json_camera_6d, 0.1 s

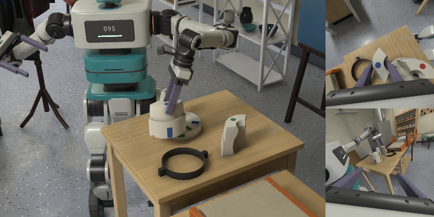R -507 -188 1850, 90 42 -11, -41 77 -49, 128. L 17 -4 1664, -29 88 38, -17 -44 88, 50. Base. Camera 998, -4 -87 -50
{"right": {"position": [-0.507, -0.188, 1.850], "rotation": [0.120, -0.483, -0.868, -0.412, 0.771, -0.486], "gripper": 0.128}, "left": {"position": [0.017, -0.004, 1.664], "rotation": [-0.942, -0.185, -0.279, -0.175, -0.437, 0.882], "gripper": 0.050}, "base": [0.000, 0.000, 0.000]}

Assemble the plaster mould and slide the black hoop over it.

{"right": {"position": [-0.507, -0.188, 1.850], "rotation": [0.120, -0.483, -0.867, -0.412, 0.771, -0.486], "gripper": 0.128}, "left": {"position": [0.033, -0.011, 1.665], "rotation": [-0.905, -0.121, -0.408, -0.327, -0.416, 0.849], "gripper": 0.040}, "base": [0.000, 0.000, 0.000]}
